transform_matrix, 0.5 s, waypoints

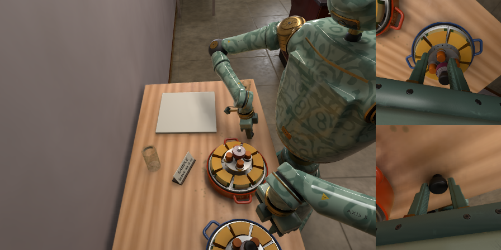R 225 -127 30, -22 13 -97, -53 -85 0, 35. L 420 301 227, 0 0 -100, -3 100 0, 36. Base. Camera 648 454 867, -15 -65 -75, -95 30 -7
right matrix: 0.820 -0.530 -0.216 0.225 -0.514 -0.848 0.130 -0.127 -0.252 0.005 -0.968 0.030; gripper: 0.035
left matrix: -1.000 -0.028 -0.001 0.420 -0.028 1.000 -0.004 0.301 0.001 -0.004 -1.000 0.227; gripper: 0.036
base: 0.000 0.000 0.000

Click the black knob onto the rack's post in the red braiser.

right matrix: 0.819 -0.531 -0.217 0.226 -0.515 -0.847 0.128 -0.127 -0.252 0.007 -0.968 0.026; gripper: 0.026
left matrix: -1.000 -0.028 -0.001 0.421 -0.028 1.000 -0.005 0.301 0.001 -0.005 -1.000 0.226
